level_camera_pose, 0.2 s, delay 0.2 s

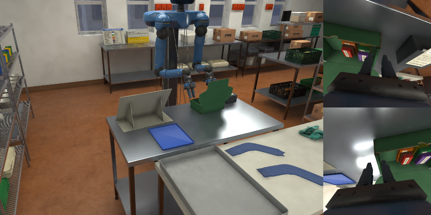R 282 815 1978, 24 87 -44, 87 0 48, 28. L 497 815 2099, 24 87 -43, 88 0 48, 28. Base. Camera 927, 1 42 91, 100 -2 0
R570704745524587456587500548028 L624704775524587457588500548028 B500500500

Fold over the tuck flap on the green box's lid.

R570703743524587457585502552028 L625702774518587453589505545028
